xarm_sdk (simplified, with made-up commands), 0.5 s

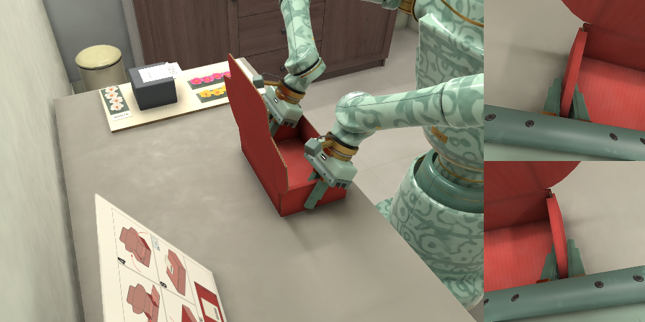R 619 -117 28, 48 -4 -88, 0 -100 4, 10. L 618 119 28, 48 5 -88, 1 -100 -5, 12. Base. Camera 965 678 703, -26 -71 -66, -93 36 -3
right.set_servo_cartesian([618.7, -117.1, 27.6, 177.1, -28.7, 1.7])
right.set_gripper_position(80)
left.set_servo_cartesian([617.8, 119.1, 27.7, -176.9, -28.4, -0.7])
left.set_gripper_position(93)
base.move(0.0, 0.0, 0.0)

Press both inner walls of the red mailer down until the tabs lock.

right.set_servo_cartesian([621.7, -118.2, 21.9, 176.9, -31.4, 1.9])
right.set_gripper_position(63)
left.set_servo_cartesian([620.6, 117.7, 20.8, -176.8, -31.3, -1.1])
left.set_gripper_position(63)
base.move(0.0, 0.1, 0.0)
